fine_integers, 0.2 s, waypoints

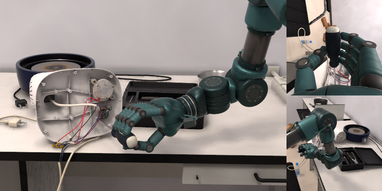R 378 431 84, -43 86 -26, 3 30 95, 24, tips 0 -24 145, 35 19 146, 12 19 146, -12 18 146, -35 16 146. Camera -571 403 510, 94 -1 -33, 0 -100 2
37819,43111,8410,3302,-22095,-16296,2405,0,-2356,14462,3454,1862,14615,1151,1948,14562,-1151,1790,14632,-3455,1551,14631

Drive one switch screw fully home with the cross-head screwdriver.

37615,43050,8402,3305,-22088,-16325,921,0,440,13304,3454,581,14169,1152,549,14032,-1151,718,14302,-3455,549,14218
